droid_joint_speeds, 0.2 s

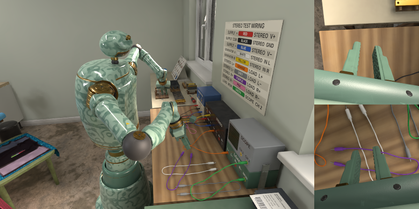R joints 77 52 -84 130 82 -103 111, 445 -193 159, 40 0 -92, 0 -100 0, 23. L joints 21 111 -45 135 84 -82 155, 282 514 166, 4 42 -91, 99 -11 -1, 23. Torso joints 315. Base. Camera 412 -930 707, -13 91 -41, 99 11 -7

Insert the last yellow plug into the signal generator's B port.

[0.00, -0.01, 0.00, -0.02, 0.00, 0.01, -0.01, 0.80, -0.01, -0.02, 0.02, -0.01, 0.01, -0.02, 0.00, 0.79, 0.000, 0.014, -0.179, -0.53]
